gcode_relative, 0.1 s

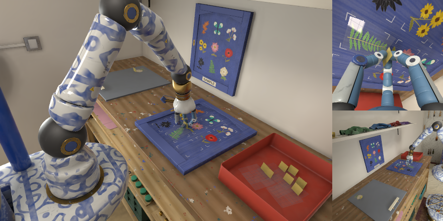R 537 58 54, 21 2 -98, 98 0 21, 0, tips 0 -9 147, 6 4 146, -7 4 146. Base. Camera 10 -493 593, 51 68 -53, 81 -59 3

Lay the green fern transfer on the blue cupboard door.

G91 G1 X0.7 Y-0.2 Z-4.8 A0.0 B0.0 C0.0 S0.0
